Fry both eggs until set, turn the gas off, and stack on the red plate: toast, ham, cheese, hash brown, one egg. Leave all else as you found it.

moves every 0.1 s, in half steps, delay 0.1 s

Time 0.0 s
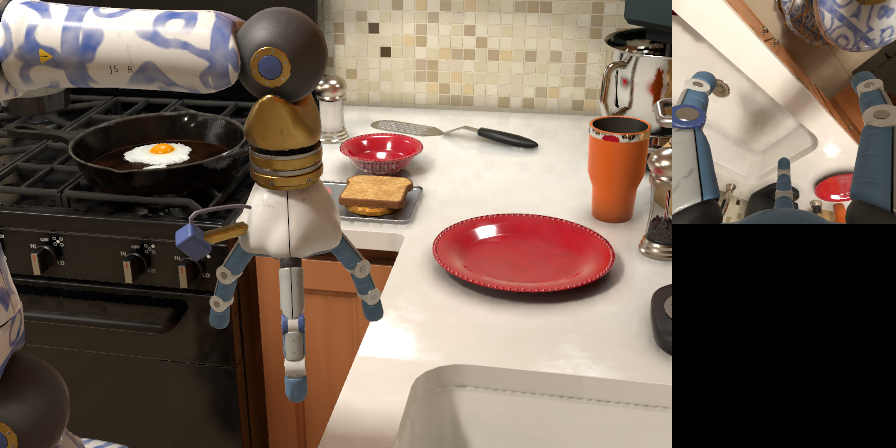C524 R488609436500600500495500600142t500418647i571541647m429541647e408552449

hold
R500494500
R500482500e500484500
R500468500e500466500
R500454500e500456500
R500448500e500456500
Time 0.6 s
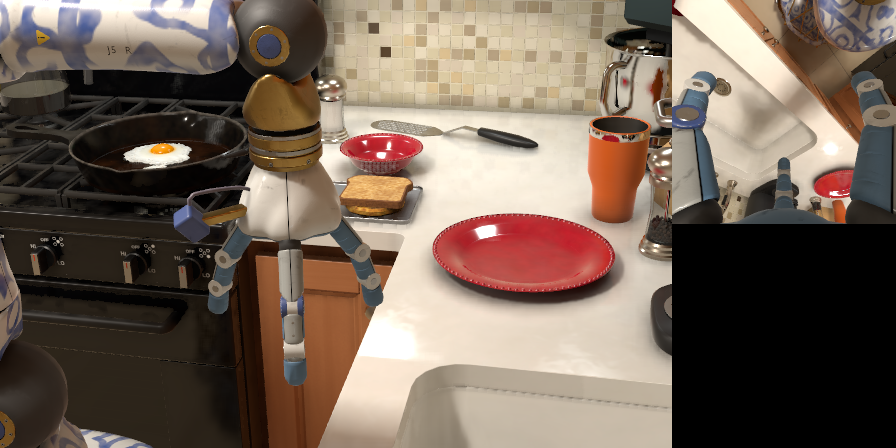C524 R488604436500600500495500600142t500418647i571541647m429541647e408549449

R500452500e500456500
R500456500e500458500
R500458500e500458500
R500458500e500458500
R500460500e500458500
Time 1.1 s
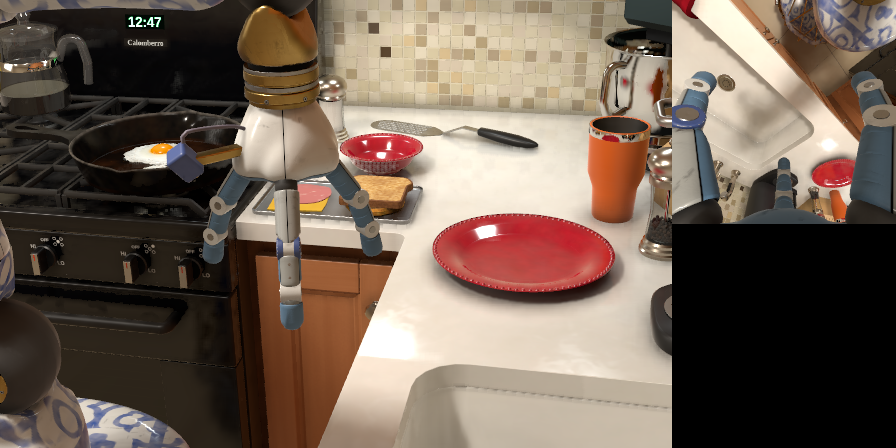C524 R488591436500600500495500600142t500418647i571541647m429541647e408537449

R500466500e500458500
R500480500e500468500
hold
hold
hold
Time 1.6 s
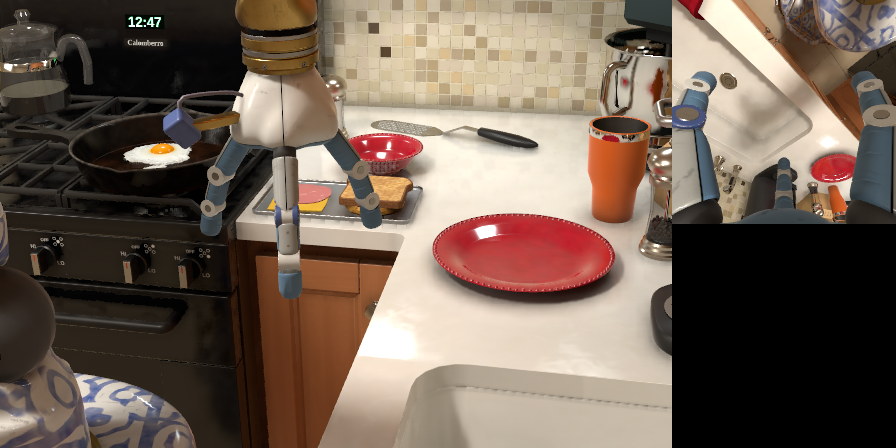C524 R488585436500600500495500600142t500418647i571541647m429541647e408528449

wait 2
B500500502
B500499509
B499499519
B499498530
B499497540
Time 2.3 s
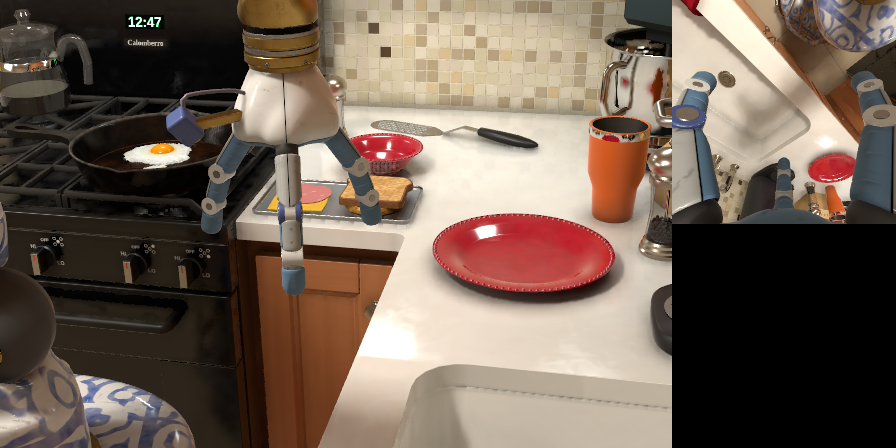C524 R488585438500600500493500600142t500418647i571541647m429541647e407529449

B499496549
B499496556
B499496563
B499495569
B498495575
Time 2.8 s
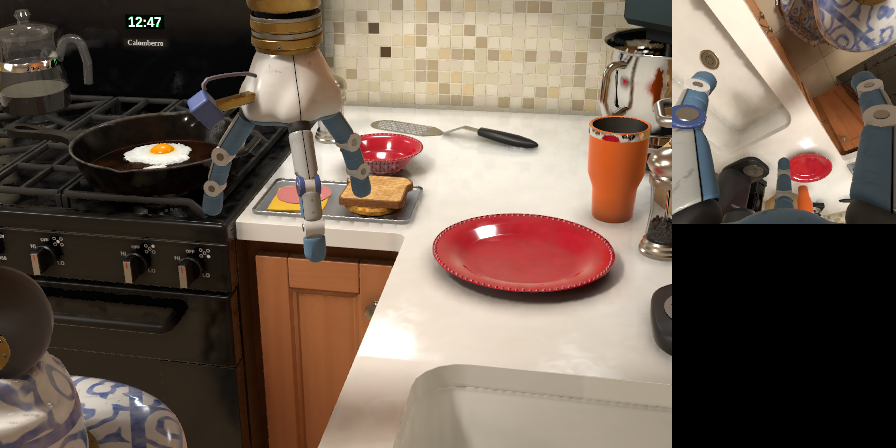C524 R488585453500600500474500597142t500418647i571541647m429541647e407529449

B498495578
B498494580
B498494580
B498494580
B499495579
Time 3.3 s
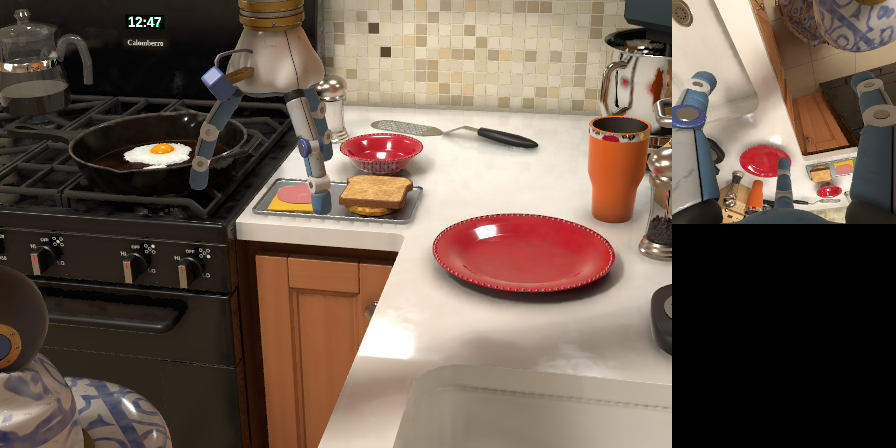C524 R483585475500600500447500585142t500418647i571541647m429541647e406529448

B499495575
B499495571
B498495565
B498496558
B499496550
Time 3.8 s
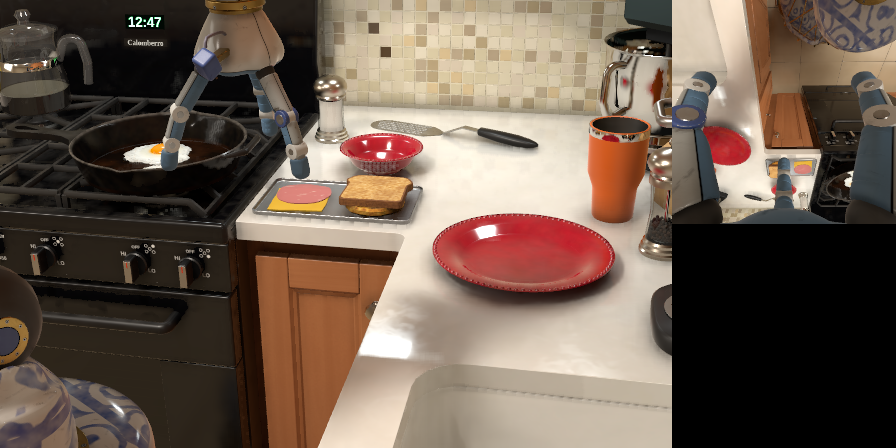C524 R472585494500600500426500567142t500418647i571541647m429541647e406529447

B499497541
B499498532
B499499522
B500499512
hold
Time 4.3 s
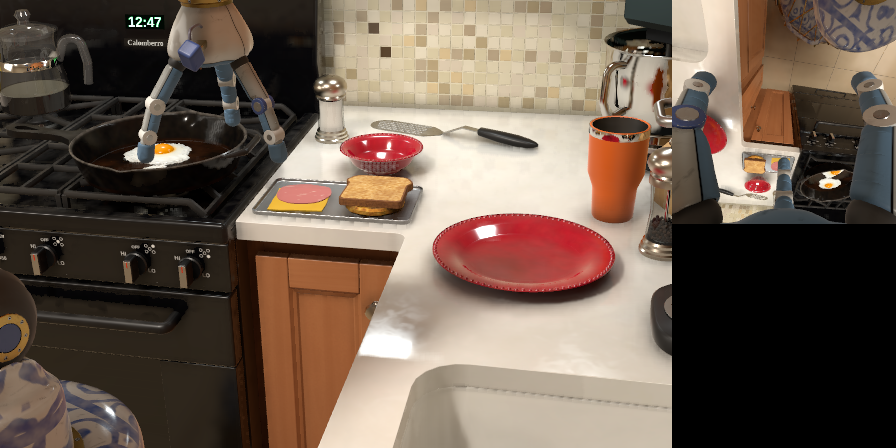C524 R464585503500600500417500556142t500418647i571541647m429541647e406529446

hold
hold
hold
R488508509506504499500t500505500i495497500m505497500
R474520521514510498500t500511500i491495500m509495500
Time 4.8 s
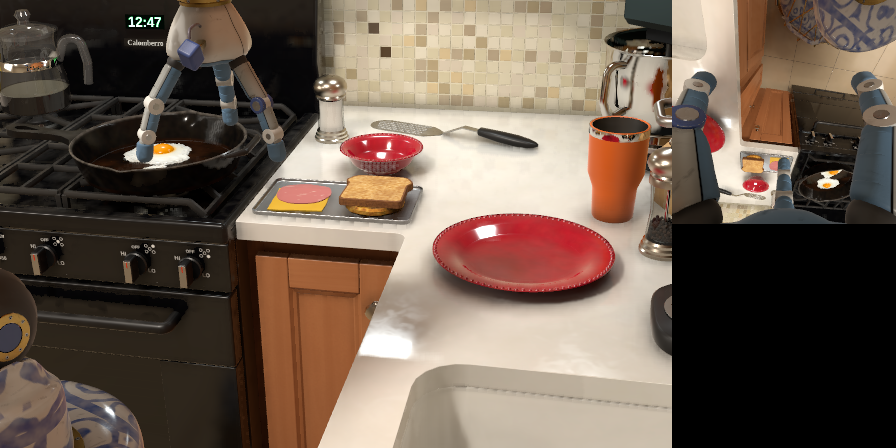C524 R464585503500600501417500556142t500418647i571541647m429541647e406529446

R463530532522516497500t500512500i490494500m510494500
R455536542528520495500t500510499i491495499m509495499
R452540545528522495500t500507500i491495500m509495500
R450542546526526496500t500505500i490495500m510495500
R452544547524528496500t500505500i490494500m510494500
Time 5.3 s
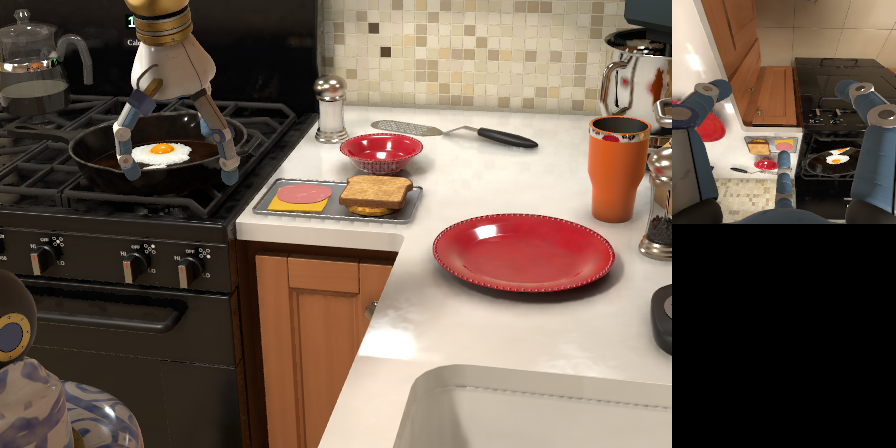C524 R452596516507597523429489570111t500435647i554532647m446532647e398531436

R454544547522530498500t500506500i490494500m510494500
R457544548521532501500t500507500i490494500m510494500
R458544548519532501500t500508500i490494500m510494500
R460544547517534504500t500508500i490494500m510494500
R464544546516534506500t500509500i490494500m510494500
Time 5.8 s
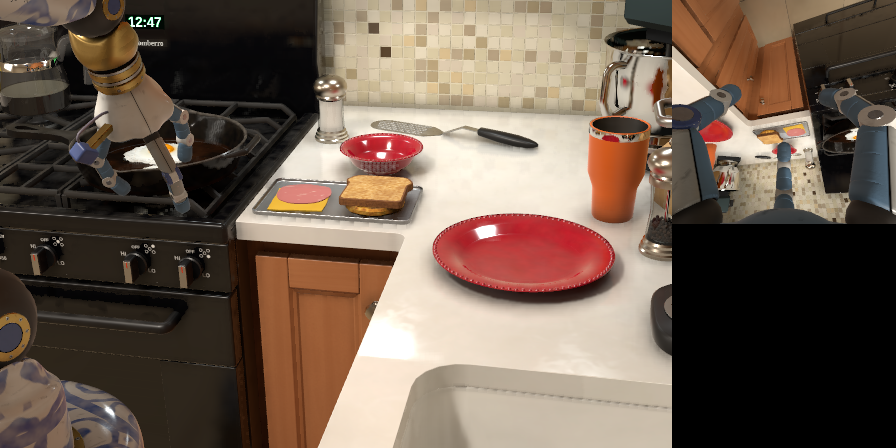C524 R441607527515592535450477583084t500444647i541524647m459524647e394532435

R468542545513534509500t500509500i489494500m511494500
R470542543511534512500t500509500i489494500m511494500
R472542542512532514500t500512500i489494500m511494500
R475542541510532516500t500512500i495497500m505497500
R479540540511532518500t500512500i495497500m505497500
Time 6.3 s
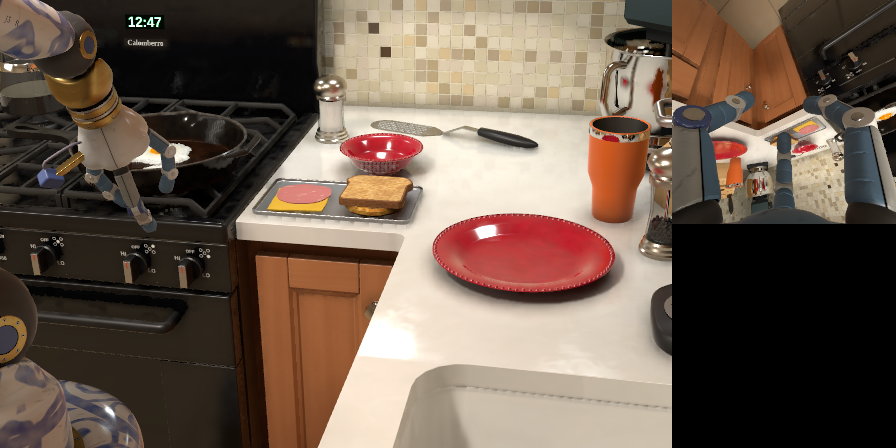C524 R433618539519590539481464591051t500459647i526515647m474515647e395530443

R481540538511530520500t500512500
R484538535509528520500t500503499i494496498m506496498
R486538534509528520500t500512496i482490492m518490492
R488536534510528522500t500504500i500499500m500499500
R489534532512526524500t500508498i493496497m507496497
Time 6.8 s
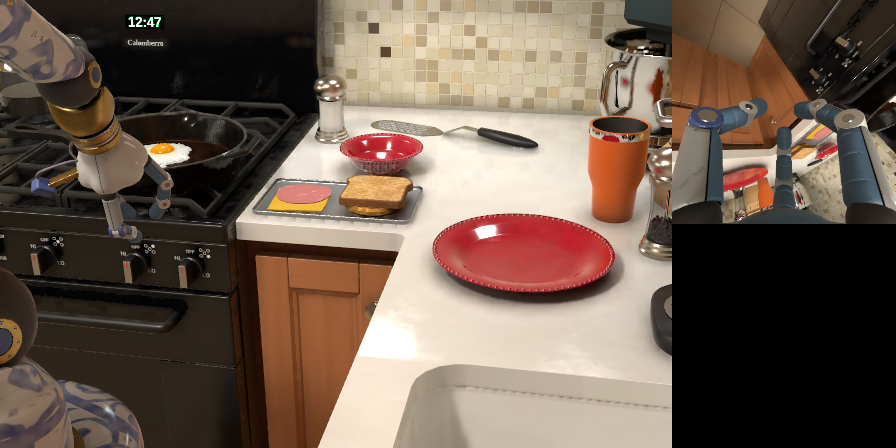C524 R428629549514589542514456589023t500474645i514508643m486508643e403529455

R493534529512526524500t500499502i509505504m491505504
R495534528512526524500
R495534528515524525500
R494534526515524525500
R498532523515524525500
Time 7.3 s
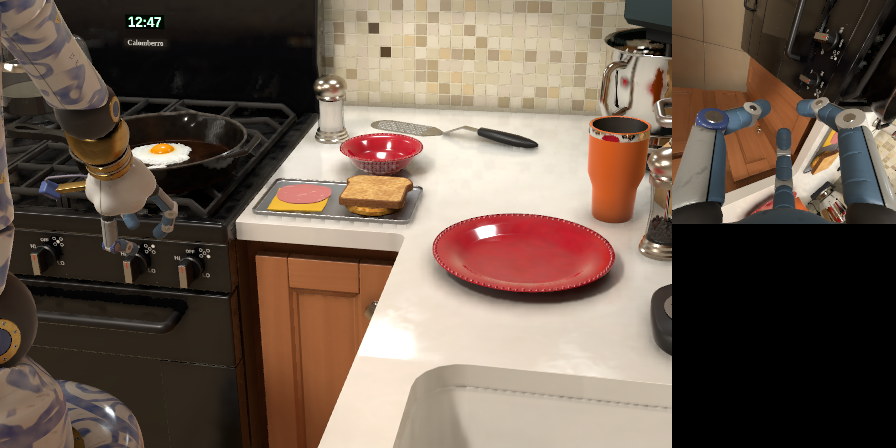C524 R426638557505586550545453576033t500475647i521512647m479512647e415529464

R500532523517522525500
R500530523517522525500
R500530523517522525500
R501530520519522524500
R503528520520522522500e558526533
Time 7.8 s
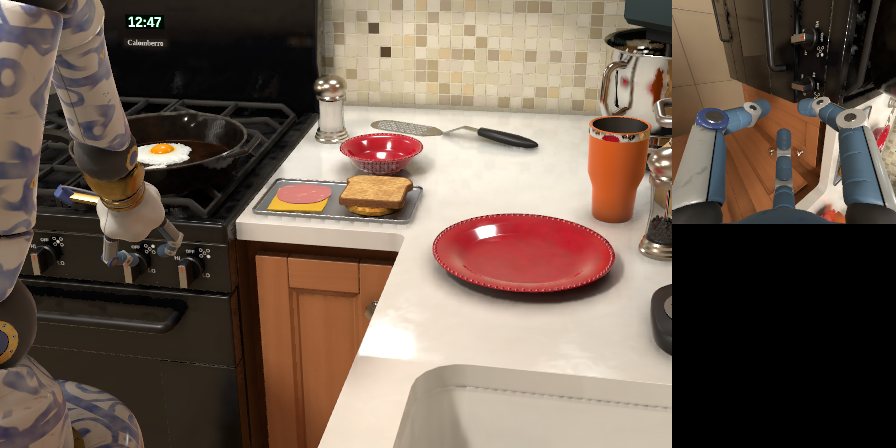C524 R426646564498578562570457557034t500475647i522513647m478512647e428533473

R502528518520520522500e556530535
R502528518520520524500
R506528517520522524500
R506528517522522521500
R506526517523520519500
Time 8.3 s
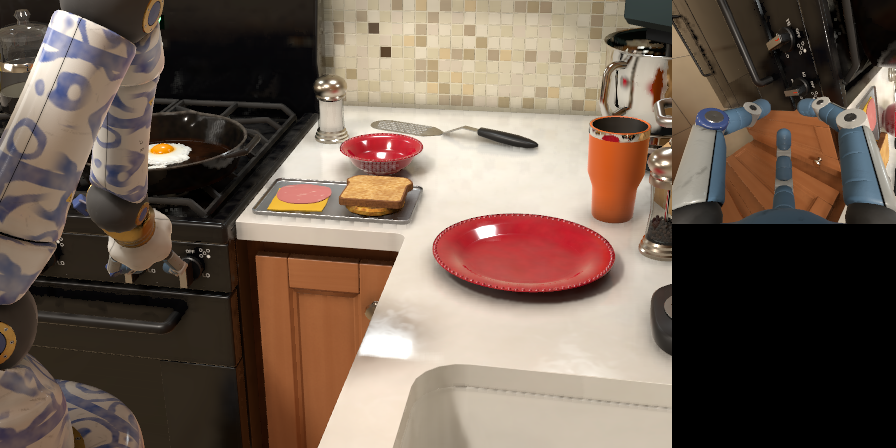C524 R427654569497565576588465533034t500475647i522513647m478512647e445542482

R506526515523520519500
R506526515524522521500
R506526515523522519500
R508524515523522519500
R508524515523522517500
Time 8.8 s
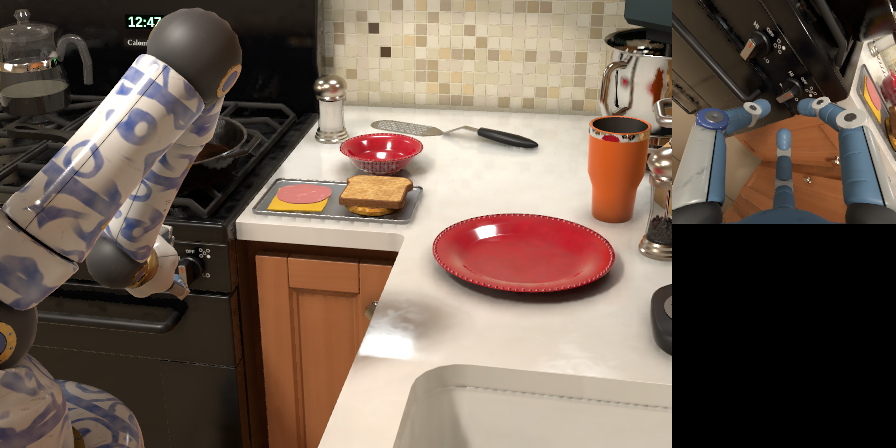C524 R429660574504547588597478508034t500475647i522513647m478513647e462560493

R508524515525522516500
R508524515527522516500
R509524512525522516500
R509522512522522513500
R507516511519518510500
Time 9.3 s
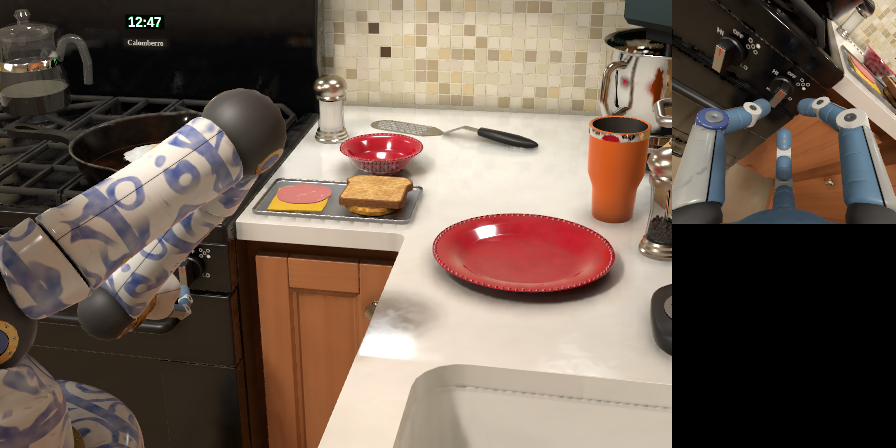C524 R432666578517528595599494484034t500475647i522513647m478513647e471584503

R504512507514512507500
R502506501507506504500
hold
hold
hold
R497510519502500500500
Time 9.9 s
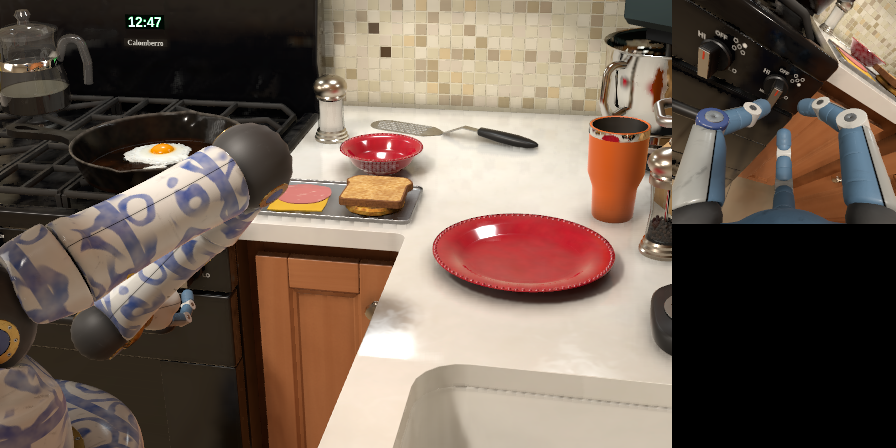C524 R433668579523521595597500476034t500475647i522513647m478513647e472595506

R495520538504500499500
R498522548506500499500
R500518548
R503512543502500500500
R505504536
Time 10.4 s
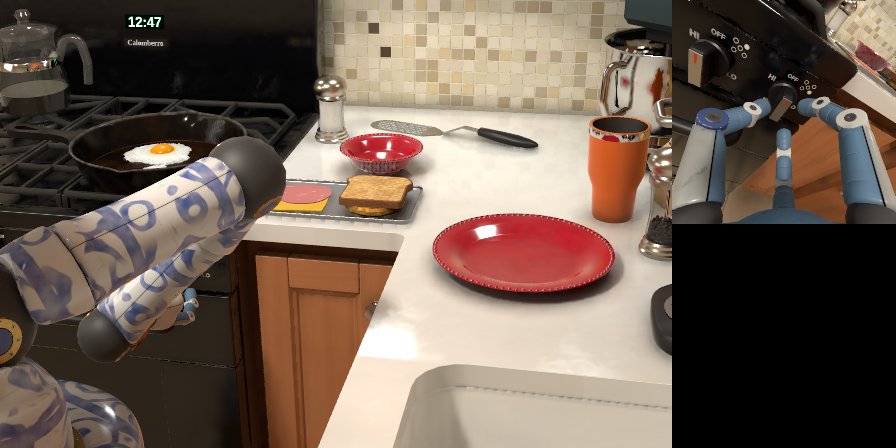C524 R433673588524518596597500476034t500475647i522513647m478513647e470601511

R505500521
hold
hold
Rt500503500i497498500m503498500
Rt500505500i495497500m505497500
Rt500505500
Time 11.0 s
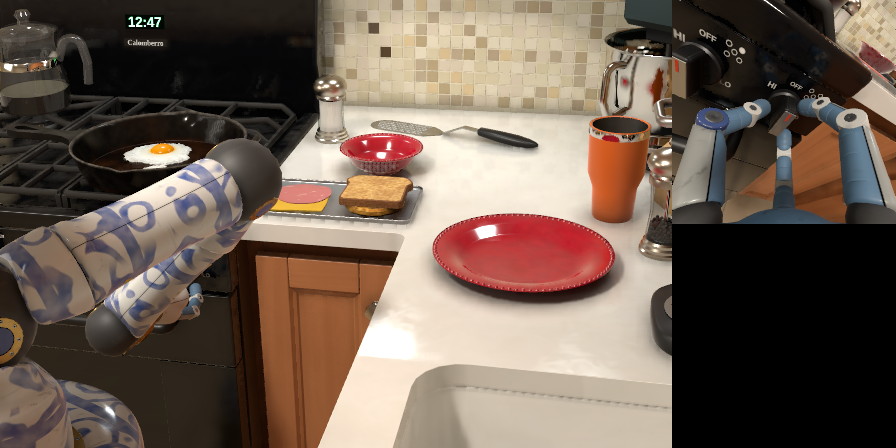C524 R434673593524517596597500476034t500475647i522513647m478513647e469601512

Rt500505500i500500499m500500499
Rt500505500i501500499m499500499
Rt500505500
Rt500505500
Rt500505498i494496498m506496498
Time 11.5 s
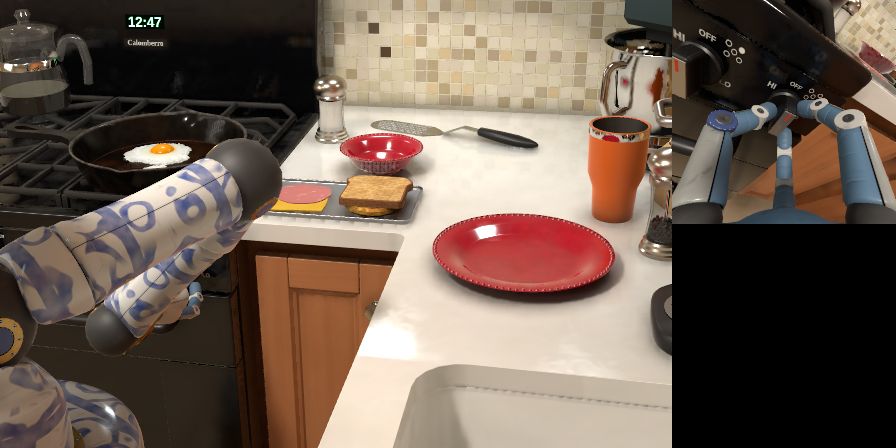C524 R434673593524517596597500476026t500483647i520512646m480512647e469601512

Rt500515492i480487489m520487489
Rt500524484i469481478m531481478
Rt500527481i470480476m530480476
Rt500529480i479480482m522480482
Rt500530480i484480485m516480485
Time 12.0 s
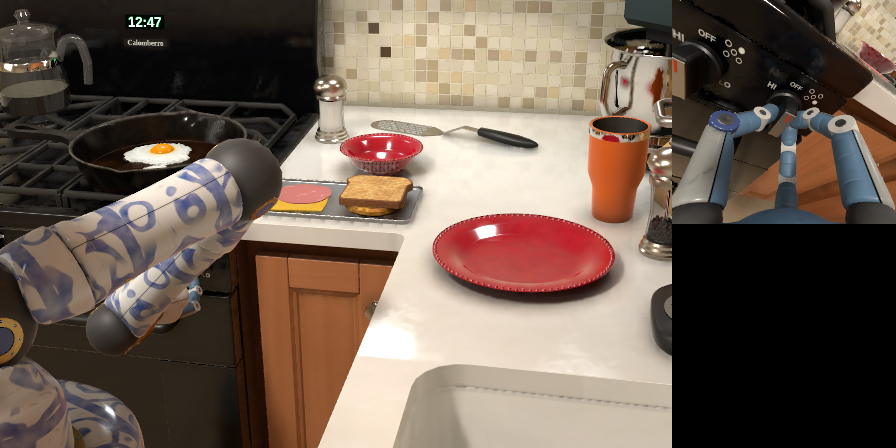C524 R434673594524517596597500476009t500485646i506510641m494510642e469601512

Rt500528482i485479485m516479485
Rm515479485
R499498496500500498500
R498498499498500492500t500529481i486478485m514478485
R498498499496500484500
R498498499494500477500i487477486m514478486
R498498499494500468500
R498498499493500465500t500530480i489477486m514478485
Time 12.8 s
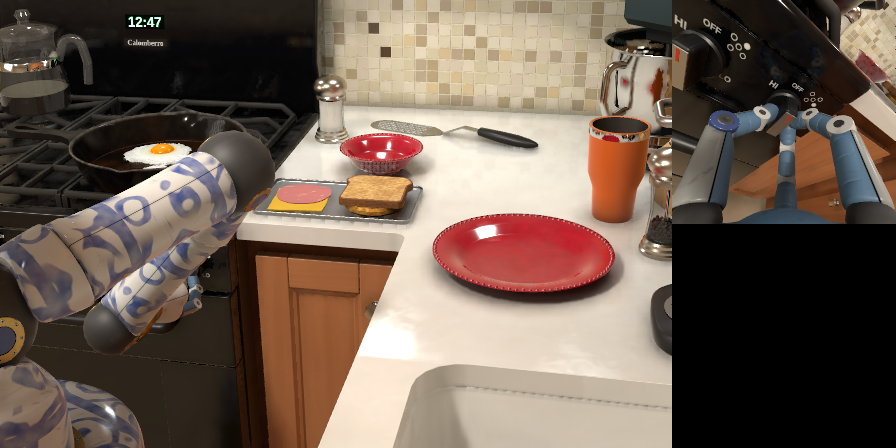C524 R434673593526517595596487477009t500485646i505510642m493509642e467600514

R496498499491502465500i491476486
R496498499491502463500
R496498499491500463500i492475487m514478485
R496498499491500465500t500531479i493475487m513478486
R496498499493502465500
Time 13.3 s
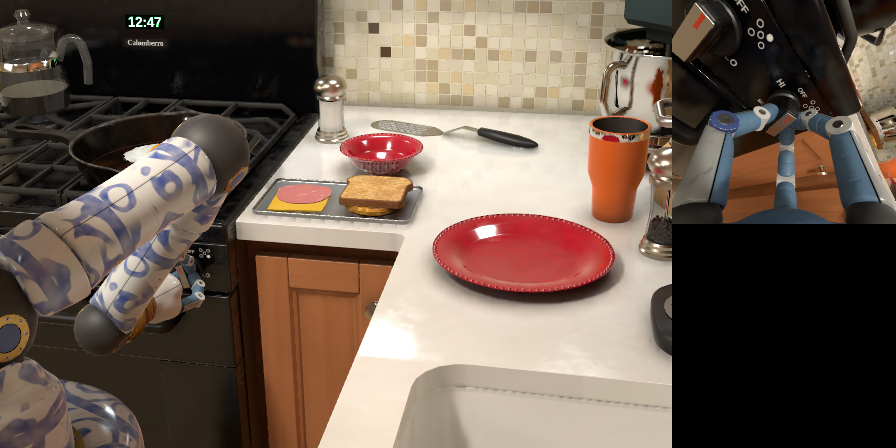C524 R434673593531516594587455479009t500485646i504510642m492508643e459596519

R496498499493500463500i495474488m512478487
R496498499491500463500
R496498499491502465500i496473488m511478487
R496498499493502465500
R496498499493500463500t499532478i497473489
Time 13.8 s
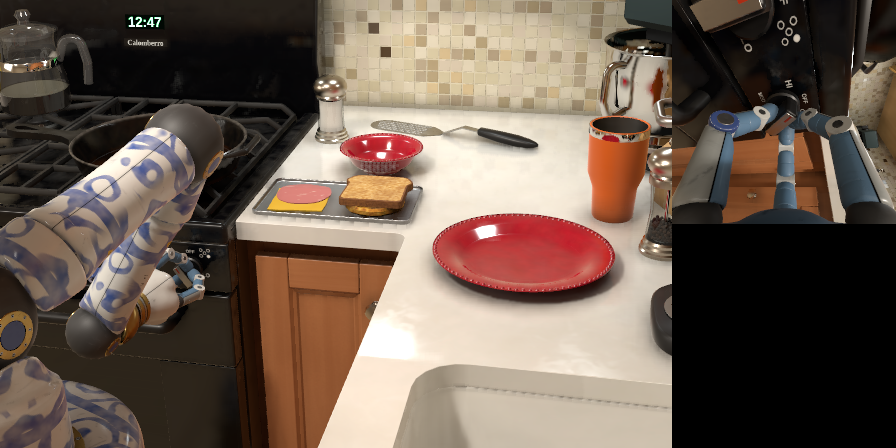C524 R434673593536512593568428483009t500485646i505510642m492508643e451594524

R494498500491500463500
R494498500491500465500m510477488
R496498499494500468500i498474490
R496498499496500474500
R496498499495500481500
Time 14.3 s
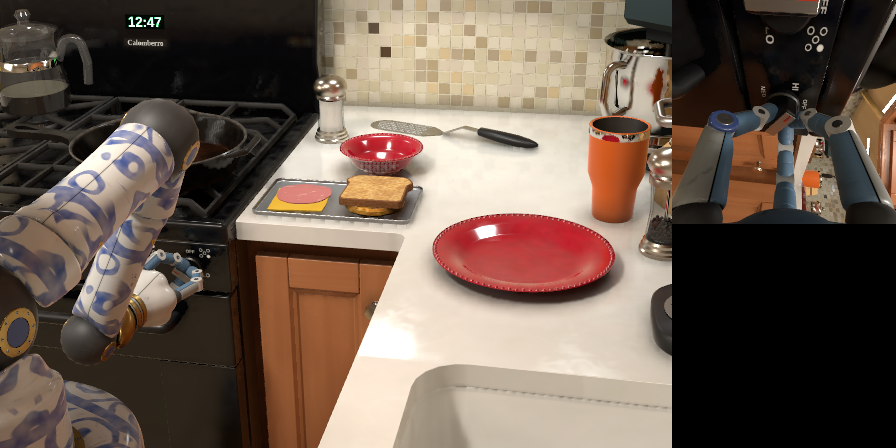C524 R433672593539507592543410489009t500484646i505509642m491507643e443593528

hold
hold
R496498501501500498500
Rt499533477i499475491m510477487
hold
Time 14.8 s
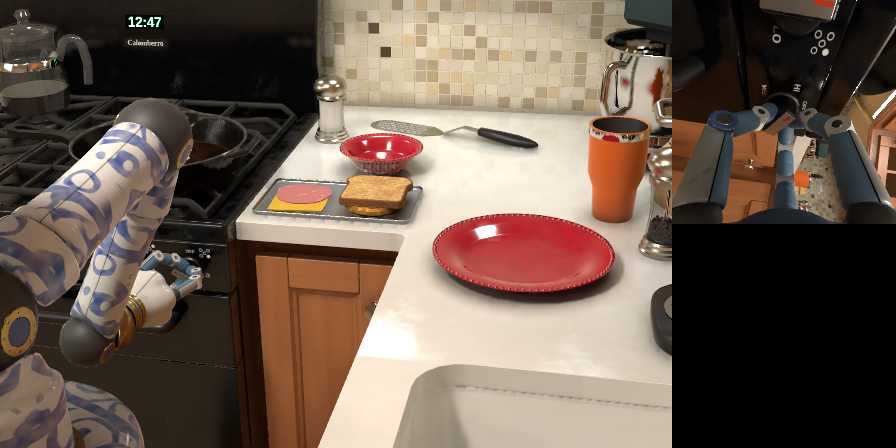C524 R433672593539506592536407491009t500484646i504509642m491507643e441593529

R496498499500500500500
hold
hold
hold
Rt499533476i500475491
hold
hold
hold
Rt499534475
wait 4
Rt499534475i501475492
hold
Rt499534475
Rt499534475
Rt499534475
Rt499534475
Rt499534475
Rt499534475
Rt499534475
Rt499534475
Rt499534475
Rt499534476
Rt499534476
Rt499534476
Rt499534475
Rt499534475
Rt499534476
Rt499534476
Rt499534476
Rt499534476
Rt499534476
Rt499534476
Rt499534476
Rt499534476
Rt499534476
Rt499534476m511478487
Rt499534476
Rt499534476
Rt499534476
Rt499534476
Rt499534476
Rt499534476
Rt499534476
Rt499534476
Rt499534476
Rt499534476
Rt499534476
Rt499534476
Rt499534476
Rt499534476
Rt499534476
Rt499534476
Rt499534476
Rt499534476
Rt499534476
Rt499534476
Rt499534476
Rt499534476
Rt499534476
Rt499534476
Rt499534476
Rt499534476
Rt499534476
Rt499534476
Rt499534476
Rt499534476
Rt499534476
Rt499534476
Rt499534476
Rt498534476
Rt498534476
Rt498534476
Rt498534476
Rt498534476
Rt498534476
Rt498534476
Rt498534476
Rt498534476
Rt498534476
Rt498534476
Rt498534476
Rt498534476
Rt498534476
Rt498534476
Rt498534476
Rt498534476
Rt498534476
Rt498534476
Rt498534476
Rt498534476
Rt498534476
Rt498534476
Rt498534476
Rt498534476
Rt498534476
Rt498534476
Rt498534476
Rt498534476
Rt498534476
Rt498534476
Rt498534476
Rt498534476
Rt498534476
Rt498534476
Rt498534476
Rt498534476
Rt498534476
Rt498534476
Rt498534476
Rt498534476
Rt498534476
Rt498534476
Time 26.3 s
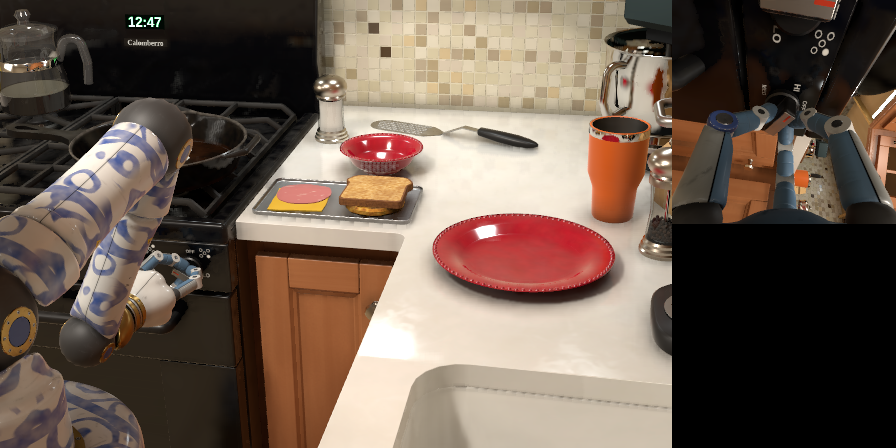C524 R433672593539507592536407491009t500484646i505509642m491507643e441593529

Rt498534476
Rt498534476
Rt498534476
Rt498534476
Rt498534476
Rt498534476
Rt498534476
Rt498534476
Rt498534476
Rt498534476
Rt498534476
Rt498534476
Rt498534476
Rt498534476
Rt498534476
Rt498534476
Rt498534476
Rt498534476
Rt498534476
Rt498534476
Rt498534476
Rt498534476
Rt498534476
Rt498534476
Rt498534476
Rt498534476
Rt498534476
Rt498534476
Rt498534476
Rt498534476
Rt498534476
Rt498534476
Rt498534476
Rt498534476
Rt498534476
Rt498534476
Rt498534476
Rt498534476
Rt498534476
Rt498534476
Rt498534476
Rt498534476
Rt498534476
Rt498534476
Rt498534476
Rt498534476
Rt498534476
Rt498534476
Rt498534476
Rt498534476
Rt498534476
Rt498534476
Rt498534476
Rt498534476
Rt498534476
Rt498534476
Rt498534476
Rt498534476
Rt498534476
Rt498534476
Rt498534476
Rt498534476
Rt498534476
Rt498534476
Rt498534476
Rt498534476
Rt498534476
Rt498534476
Rt498534476
Rt498534476
Rt498534476
Rt498534476
Rt498534476
Rt498534476
Rt498534476
Rt498534476
Rt498534476
Rt498534476
Rt498534476
Rt498534476
Rt498534476
Rt498534476
Rt498534476
Rt498534476
Rt498534476
Rt498534476
Rt498534476
Rt498534476
Rt498534476
Rt498534476
Rt498534476
Rt498534476
Rt498534476
Rt498534476
Rt498534476
Rt498534476
Rt498534476
Rt498534476
Rt498534476
Rt498534476
Rt498534476
Rt498534476
Rt498534476
Rt498534476
Rt498534476
Rt498534476
Rt498534476
Rt498534476
Rt498534476
Rt498534476
Rt498534476
Rt498534476
Rt498534476
Rt498534476
Rt498534476
Rt498534476
Rt498534476
Rt498534476
Rt498534476
Rt498534476
Rt498534476
Rt498534476
Rt498534476
Rt498534476
Rt498534476
Rt498534476
Rt498534476
Rt498534476
Rt498534476
Rt498534476
Rt498534476
Rt498534476
Rt498534476
Rt498534476
Rt498534476
Rt498534476
Rt498534476
Rt498534476
Rt498534476
Rt498534476
Rt498534476
Rt498534476
Rt498534476
Rt498534476
Rt498534476
Rt498534476
Rt498534476
Rt498534476
Rt498534476
Rt498534476
Rt498534476
Rt498534476
Rt498534476
Rt498534476
Rt498534476
Rt498534476
Rt498534476
Rt498534476
Rt498534476
Rt498534476
Rt498534476
Rt498534476
Rt498534476
Rt498534476
Rt498534476
Rt498534476
Rt498534476
Rt498534476
Rt498534476
Rt498534476
Rt498534476
Rt498534476
Rt498534476
Rt498534476
Rt498534476
Rt498534476
Rt498534476
Rt498534476
Rt498534476
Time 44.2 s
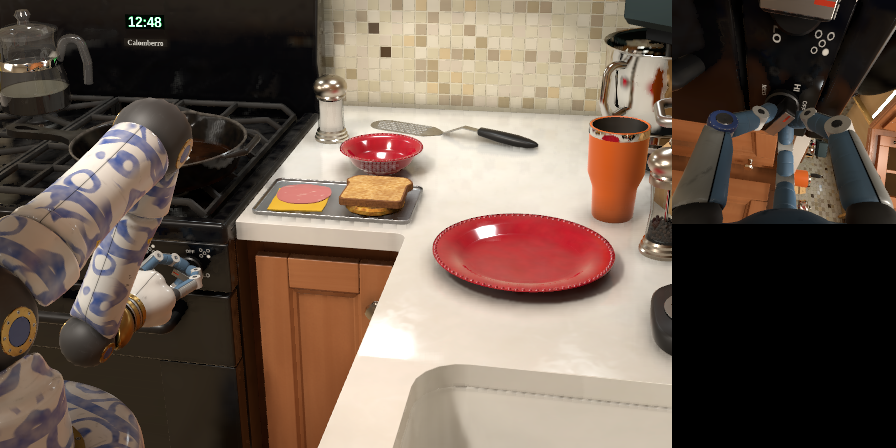C524 R433672593539507592536407491009t500484646i505509642m491507643e441593529

Rt498534476
Rt498534476
Rt498534476
Rt498534476
Rt498534476
Rt498534476
Rt498534476
Rt498534476
Rt498534476
Rt498534476
Rt498534476
Rt498534476
Rt498534476
Rt498534476
Rt498534476
Rt498534476
Rt498534476
Rt498534476
Rt498534476
Rt498534476
Rt498534476
Rt498534476
Rt498534476
Rt498534476
Rt498534476
Rt498534476
Rt498534476
Rt498534476
Rt498534476
Rt498534476
Rt498534476
Rt498534476
Rt498534476
Rt498534476
Rt498534476
Rt498534476
Rt498534476
Rt498534476
Rt498534476
Rt498534476
Rt498534476
Rt498534476
Rt498534476
Rt498534476
Rt498534476
Rt498534476
Rt498534476
Rt498534476
Rt498534476
Rt498534476
Rt498534476
Rt498534476
Rt498534476
Rt498534476
Rt498534476
Rt498534476
Rt498534476
Rt498534476
Rt498534476
Rt498534476
Rt498534476
Rt498534476
Rt498534476
Rt498534476
Rt498534476
Rt498534476
Rt498534476
Rt498534476
Rt498534476
Rt498534476
Rt498534476
Rt498534476
Rt498534476
Rt498534476
Rt498534476
Rt498534476
Rt498534476
Rt498534476
Rt498534476
Rt498534476
Rt498534476
Rt498534476
Rt498534476
Rt498534476
Rt498534476
Rt498534476
Rt498534476
Rt498534476
Rt498534476
Rt498534476
Rt498534476
Rt498534476
Rt498534476
Rt498534476
Rt498534476
Rt498534476
Rt498534476
Rt498534476
Rt498534476
Rt498534476
Rt498534476
Rt498534476
Rt498534476
Rt498534476
Rt498534476
Rt498534476
Rt498534476
Rt498534476
Rt498534476
Rt499534476
Rt499534476
Rt499534476
Rt499534476
Rt499534476
Rt499534476
Rt499534476
Rt499534476
Rt499534476
Rt499534476
Rt499534476
Rt499534476
Rt499534476
Rt499534476
Rt499534476
Rt499534476
Rt499534476
Rt499534476
Rt499534476
Rt499534476
Rt499534476
Rt499534476
Rt499534476
Rt499534476
Rt499534476
Rt499534476
Rt499534476
Rt499534476
Rt499534476
Rt499534476
Rt499534476
Rt499534476
Rt499534476
Rt499534476
Rt499534476
Rt499534476
Rt499534476
Rt499534476
Rt499534476
Rt499534476
Rt499534476
Rt499534476
Rt499534476
Rt499534476
Rt499534476
Rt499534476
Rt499534476
Rt499534476
Rt499534476
Rt499534476
Rt499534476
Rt499534476
Rt499534476
Rt499534476
Rt499534476
Rt499534476
Rt499534476
Rt499534476
Rt499534476
Rt499534476
Rt499534476
Rt499534476
Rt499534476
Rt499534476
Rt499534476
Rt499534476
Rt499534476
Rt499534476
Rt499534476
Rt499534476
Rt499534476
Rt499534476
Rt499534476
Rt499534476
Rt499534476
Rt499534476
Rt499534476
Rt499534476
Rt499534476
Rt499534476
Rt499534476
Rt499534476
Rt499534476
Rt499534476
Rt499534476
Rt499534476
Rt499534476
Rt499534476
Rt499534476
Rt499534476
Rt499534476
Rt499534476
Rt499534476
Rt499534476
Rt499534476
Rt499534476
Rt499534476
Rt499534476
Rt499534476
Rt499534476
Rt499534476
Rt499534476
Rt499534476
Rt499534476
Rt499534476
Rt499534476
Rt499534476
Rt499534476
Rt499534476
Rt499534476
Rt499534476
Rt499534476
Rt499534476
Rt499534476
Rt499534476
Rt499534476
Rt499534476
Rt499534476
Rt499534476
Rt499534476
Rt499534476
Rt499534476
Rt499534476
Rt499534476
Rt499534476
Rt499534476
Rt499534476
Rt499534476
Rt499534476
Rt499534476
Rt499534476
Rt499534476
Rt499534476
Rt499534476
Rt499534476
Rt499534476
Rt499534476
Rt499534476
Rt499534476
Rt499534476
Rt499534476
Rt499534476
Rt499534476
Rt499534476
Rt499534476
Rt499534476
Rt499534476
Rt499534476
Rt499534476
Rt499534476
Rt499534476
Rt499534476
Rt499534476
Rt499534476
Rt499534476
Rt499534476
Rt499534476
Rt499534476
Rt499534476
Rt499534476
Rt499534476
Rt499534476
Rt499534476
Rt499534476
Rt499534476
Rt499534476
Rt499534476
Rt499534476
Rt499534476
Rt499534476
Rt499534476
Rt499534476
Rt499534476
Rt499534476
Rt499534476
Rt499534476
Rt499534476
Rt499534476
Rt499534476
Rt499534476
Rt499534476
Rt499534476
Rt499534476
Rt499534476
Rt499534476
Rt499534476
Rt499534476
Rt499534476
Rt499534476
Rt499534476
Rt499534476
Rt499534476
Rt499534476
Rt499534476
Rt499534476
Rt499534476
Rt499534476
Rt499534476
Rt499534476
Rt499534476
Rt499534476
Rt499534476
Rt499534476
Rt499534476
Rt499534476
Rt499534476
Rt499534476
Rt499534476
Rt499534476
Rt499534476
Rt499534476
Rt499534476
Rt499534476
Rt499534476
Rt499534476
Rt499534476
Rt499534476
Rt499534476
Rt499534476
Rt499534476
Rt499534476
Rt499534476
Rt499534476
Rt499534476
Rt499534476
Rt499534476
Rt499534476
Rt499534476
Rt499534476
Rt499534476
Rt499534476
Rt499534476
Rt499534476
Rt499534476
Rt499534476
Rt499534476
Rt499534476
Rt499534476
Rt499534476
Rt499534476
Rt499534476
Rt499534476
Rt499534476
Rt499534476
Rt499534476
Rt499534476
Rt499534476
Rt499534476
Rt499534476
Rt499534476
Rt499534476
Rt499534476
Rt499534476
Rt499534476
Rt499534476
Rt499534476
Rt499534476
Rt499534476
Rt499534476
Rt499534476
Rt499534476
Rt499534476
Rt499534476
Rt499534476
Rt499534476
Rt499534476
Rt499534476
Rt499534476
Rt499534476
Rt499534476
Rt499534476
Rt499534476
Rt499534476
Rt499534476
Rt499534476
Rt499534476
Rt499534476
Rt499534476
Rt499534476
Rt499534476
Rt499534476
Rt499534476
Rt499534476
Rt499534476
Rt499534476
Rt499534476
Rt499534476
Rt499534476
Rt499534476
Rt499534476
Rt499534476
Rt499534476
Rt499534476
Rt499534476
Rt499534476
Rt499534476
Rt499534476
Rt499534476
Rt499534476
Rt499534476
Rt499534476
Rt499534476
Rt499534476
Rt499534476
Rt499534476
Rt499534476
Rt499534476
Rt499534476
Rt499534476
Rt499534476
Rt499534476
Rt499534476
Rt499534476
Rt499534476
Rt499534476
Rt499534476
Rt499534476
Rt499534476
Rt499534476
Rt499534476
Rt499534476
Rt499534476
Rt499534476
Rt499534476
Rt499534476
Rt499534476
Rt499534476
Rt499534476
Rt499534476
Rt499534476
Rt499534476
Rt499534476
Rt499534476
Rt499534476
Rt499534476
Rt499534476
Rt499534476
Rt499534476
Rt499534476
Rt499534476
Rt499534476
Rt499534476
Rt499534476
Rt499534476
Rt499534476
Rt499534476
Rt499534476
Rt499534476
Rt499534476
Rt499534476
Rt499534476
Rt499534476
Rt499534476
Rt499534476
Rt499534476
Rt499534476
Rt499534476
Rt499534476
Rt499534476
Rt499534476
Rt499534476
Rt499534476
Rt499534476
Rt499534476
Rt499534476
Rt499534476
Rt499534476
Rt499534476
Rt499534476
Rt499534476
Rt499534476
Rt499534476
Rt499534476
Rt499534476
Rt499534476
Rt499534476
Rt499534476
Rt499534476
Rt499534476
Rt499534476
Rt499534476
Rt499534476
Rt499534476
Rt499534476
Rt499534476
Rt499534476
Rt499534476
Rt499534476
Rt499534476
Rt499534476
Rt499534476
Rt499534476
Rt499534476
Rt499534476
Rt499534476
Rt499534476
Rt499534476
Rt499534476
Rt499534476
Rt499534476
Rt499534476
Rt499534476
Rt499534476
Rt499534476
Rt499534476
Rt499534476
Rt499534476
Rt499534476
Rt499534476
Rt499534476
Rt499534476
Rt499534476
Rt499534476
Rt499534476
Rt499534476
Rt499534476
Rt499534476
Rt499534476
Rt499534476
Rt499534476
Rt499534476
Rt499534476
Rt499534476
Rt499534476
Rt499534476
Rt499534476
Rt499534476
Rt499534476
Rt499534476
Rt499534476
Rt499534476
Rt499534476
Rt499534476
Rt499534476
Rt499534476
Rt499534476
Rt499534476
Rt499534476
Rt499534476
Rt499534476
Rt499534476
Rt499534476
Rt499534476
Rt499534476
Rt499534476
Rt499534476
Rt499534476
Rt499534476
Rt499534476
Rt499534476
Rt499534476
Rt499534476
Rt499534476
Rt499534476
Rt499534476
Rt499534476
Rt499534476
Rt499534476
Rt499534476
Rt499534476
Rt499534476
Rt499534476
Rt499534476
Rt499534476
Rt499534476
Rt499534476
Rt499534476
Rt499534476
Rt499534476
Rt499534476
Rt499534476
Rt499534476
Rt499534476
Rt499534476
Rt499534476
Rt499534476
Rt499534476
Rt499534476
Rt499534476
Rt499534476
Rt499534476
Rt499534476
Rt499534476
Rt499534476
Rt499534476
Rt499534476
Rt499534476
Rt499534476
Rt499534476
Rt499534476
